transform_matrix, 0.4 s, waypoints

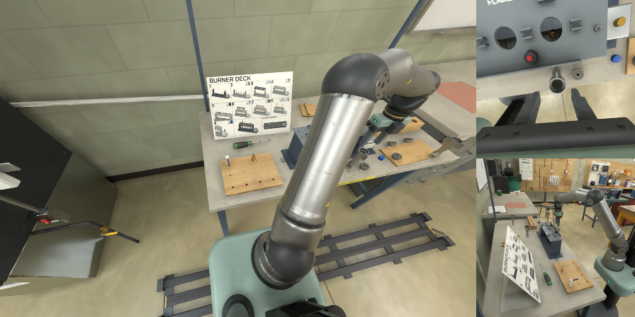R 325 -463 170, -5 0 -100, -7 -100 0, 51. Base. Camera 5 135 635, 59 -12 -80, -20 -98 0
matrix: 0.996 -0.071 -0.048 0.325 -0.071 -0.997 0.004 -0.463 -0.048 0.000 -0.999 0.170; gripper: 0.051
base: 0.000 0.000 0.000

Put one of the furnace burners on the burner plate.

matrix: 0.994 -0.113 -0.002 0.320 -0.113 -0.994 0.000 -0.467 -0.002 0.001 -1.000 0.115
